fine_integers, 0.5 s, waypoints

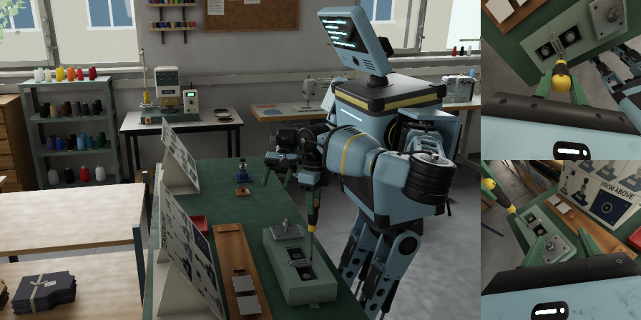R 391 61 1069, 42 73 -54, 87 -50 1, 64. L 338 293 1091, -2 2 -100, -67 -74 0, 33. Base. Camera 711 1286 1619, -15 -93 -34, -99 17 -2
39132,6111,106870,-20791,-12116,-11404,6383,33821,29295,109109,-29198,11273,348,3266,0,0,0

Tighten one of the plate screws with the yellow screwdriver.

39122,6099,106919,-20789,-12109,-11417,6383,33821,29296,109341,-30986,-4622,427,1952,0,-12,0
